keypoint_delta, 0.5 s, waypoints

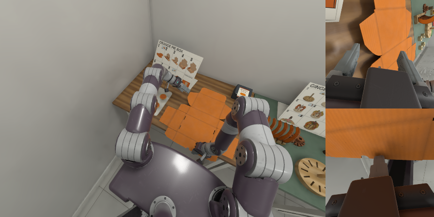R 203 832 194, -33 93 12, 80 35 -48, 0. L 168 714 615, 77 61 -20, 34 -66 -67, 80. Base. Camera 840, 0 84 54, 100 0 0

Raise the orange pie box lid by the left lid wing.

R501505502500499499500499499 L500500500500500500500500501 B500500500
